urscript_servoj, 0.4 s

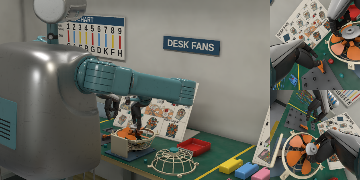R joints 81 25 -92 95 66 -48 17, 492 4 921, -1 -1 -100, 53 85 -1, 32, tips 15 13 124, 15 75 126, 6 45 63. L joints 101 39 -118 118 40 -66 98, 484 150 929, 0 0 -100, -100 0 0, 5, tips 15 -32 124, 16 -61 125, 6 -43 74. Torso joints 333. Base. Camera -754 -1112 1478, 72 65 -23, 67 -74 1
servoj([1.4136, 0.4416, -1.6011, 1.6551, 1.1476, -0.8308, 0.2981]) # right
rq_move(171) # right
set_thumb([0.015, 0.013, 0.124]) # right
set_index([0.015, 0.075, 0.126]) # right
set_middle([0.006, 0.045, 0.063]) # right
servoj([1.7551, 0.6800, -2.0514, 2.0667, 0.7026, -1.1504, 1.7030]) # left
rq_move(241) # left
set_thumb([0.015, -0.032, 0.124]) # left
set_index([0.016, -0.061, 0.125]) # left
set_middle([0.006, -0.043, 0.074]) # left
set_torso([0.333])
set_base([0.000, 0.000, 0.0000])

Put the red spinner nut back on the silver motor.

servoj([1.4030, 0.4195, -1.6025, 1.6432, 1.1145, -0.8252, 0.3248]) # right
rq_move(211) # right
set_thumb([0.014, 0.024, 0.123]) # right
set_index([0.016, 0.065, 0.124]) # right
set_middle([0.006, 0.045, 0.062]) # right
servoj([1.7731, 0.7100, -2.0725, 2.0757, 0.7028, -1.1307, 1.6897]) # left
rq_move(242) # left
set_torso([0.332])
